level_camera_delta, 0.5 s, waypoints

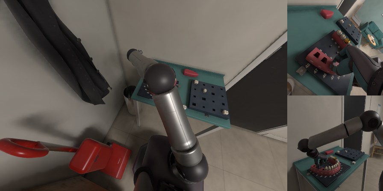R 51 555 522, -1 100 0, 99 1 -15, 2, tips 17 33 124, 16 56 125, 6 45 62, -10 43 56, -22 42 51. Base. Camera 1416, 0 83 56, 100 0 0

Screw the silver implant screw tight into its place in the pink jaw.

R500501500499436500511t499492499i499509500m500498507r500498504l500499503 B500500500
